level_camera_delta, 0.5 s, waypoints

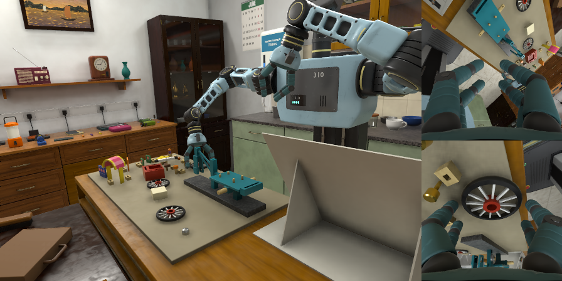R -68 371 1139, 11 91 -39, 97 0 26, 99, tips 19 -57 131, 19 58 131, -19 58 131, -19 -57 131. L 174 60 809, -36 91 18, -92 -38 11, 22, tips 19 19 131, 19 -19 131, -19 -19 131, -19 19 131. Base. Camera 404, -1 23 97, 100 6 0

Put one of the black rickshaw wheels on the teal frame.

R500500500500500500470t500507500i500493500m500480500r500520500 L500500500500500500499t500500500i500500500m500500500r500500500 B500500500
